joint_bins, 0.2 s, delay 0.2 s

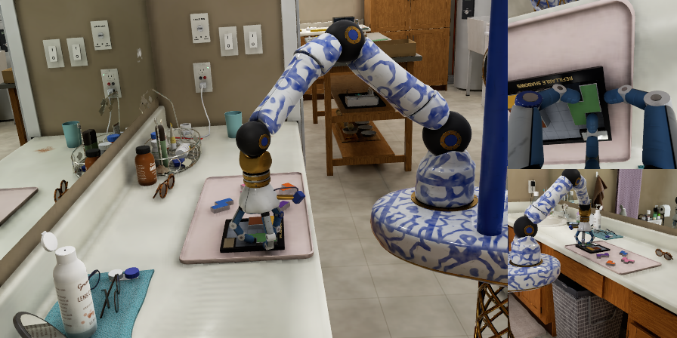R joints -19 41 38 96 -31 55 -6, 400 343 16, 1 -4 -100, 25 97 -4, 38, tips 0 -28 133, 23 14 133, -23 13 133. Torso joints 489. Base. Camera -143 1350 591, 45 -83 -33, -89 -46 -7

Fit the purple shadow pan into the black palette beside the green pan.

132 119 129 136 128 121 129 73 128 128 128 129 129 128 127 129 128 128 128 128 128
